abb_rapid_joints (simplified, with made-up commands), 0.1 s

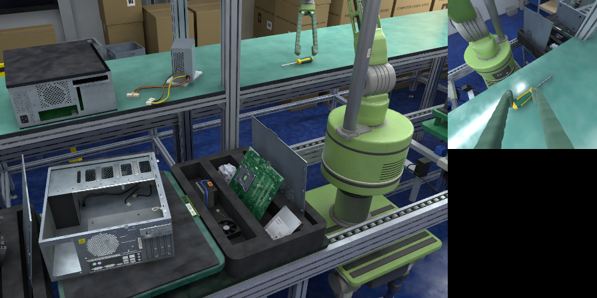R joints 7 26 86 11 99 19, 505 11 1192, -47 25 -85, 46 89 0, 56. Torso joints 23. Camera -1045 1199 1846, 76 -37 -53, -44 -90 0
MoveAbsJ [6.6,25.8,85.6,11.1,98.9,19.5], v10, fine, tool0;
g_MoveTo 55.8;
Set_torso [23.1];

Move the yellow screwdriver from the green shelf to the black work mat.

MoveAbsJ [3.8,26.3,84.6,7.6,99.5,13.2], v150, fine, tool0;
